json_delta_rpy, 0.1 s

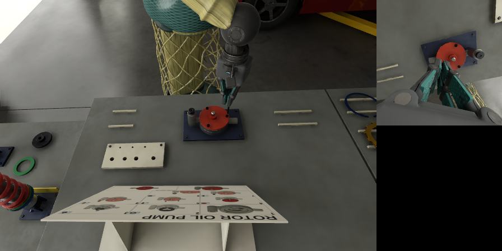R 727 -196 161, -1 1 -100, -82 -57 0, 4. Base. Camera 1091 -475 632, -55 20 -81, 42 91 -6

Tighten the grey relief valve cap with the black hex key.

{"arm": {"position": {"x": 1.1, "y": 1.8, "z": 8.4}, "rotation": {"roll": 0.0, "pitch": 0.0, "yaw": 10.9}, "grip": 0.00}}
